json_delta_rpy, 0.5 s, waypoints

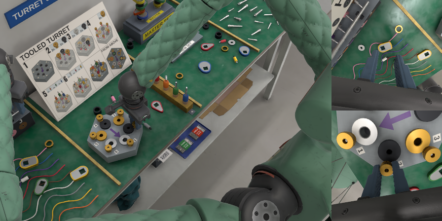R 584 212 79, 0 0 -100, 100 -2 0, 21. L 785 512 232, 0 0 -100, -82 -57 0, 29. Base. Camera -23 643 1198, 42 -40 -82, -67 -74 2

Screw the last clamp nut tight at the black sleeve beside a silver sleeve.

{"right": {"position": {"x": -0.2, "y": 0.2, "z": 1.1}, "rotation": {"roll": -0.1, "pitch": 0.2, "yaw": 17.8}, "grip": 0.32}, "left": {"position": {"x": 0.2, "y": 0.4, "z": -0.6}, "rotation": {"roll": 0.1, "pitch": -0.1, "yaw": -0.3}}, "base": {"forward": 0.0, "left": 0.1, "turn_left": 0.0}}
